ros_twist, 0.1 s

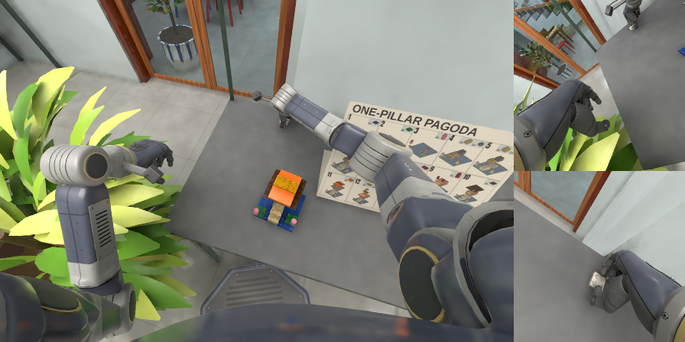R 692 -189 1, 0 0 -100, 88 -47 0, 12, tips 17 28 106, 18 66 107, 7 44 74, -10 41 66, -22 39 60. L 422 201 143, 1 -1 -100, -94 34 -2, 23, tips 15 -20 125, 15 -73 125, 6 -43 74, -10 -40 66, -22 -39 59. Base. Camera 100 -7 643, 51 -6 -86, -12 -99 0

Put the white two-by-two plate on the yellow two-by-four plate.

right_twist: {linear: {x: 0.000, y: 0.000, z: 0.000}, angular: {x: 0.00, y: 0.00, z: 0.00}}
right_gripper: {position: 0.005}
right_thumb: {thumb_x: 0.001, thumb_y: 0.010, thumb_z: 0.000}
right_index: {index_x: 0.010, index_y: -0.010, index_z: 0.000}
right_middle: {middle_x: 0.000, middle_y: 0.000, middle_z: 0.000}
right_ring: {ring_x: 0.000, ring_y: 0.000, ring_z: 0.000}
right_little: {little_x: 0.000, little_y: 0.000, little_z: 0.000}
left_twist: {linear: {x: 0.000, y: 0.000, z: 0.000}, angular: {x: 0.00, y: 0.00, z: 0.00}}
left_gripper: {position: 0.023}
left_thumb: {thumb_x: 0.000, thumb_y: 0.000, thumb_z: 0.000}
left_index: {index_x: 0.000, index_y: 0.000, index_z: 0.000}
left_middle: {middle_x: 0.000, middle_y: 0.000, middle_z: 0.000}
left_ring: {ring_x: 0.000, ring_y: 0.000, ring_z: 0.000}
left_little: {little_x: 0.000, little_y: 0.000, little_z: 0.000}
cmd_vel: {linear: {x: 0.000, y: 0.000}, angular: {z: 0.00}}
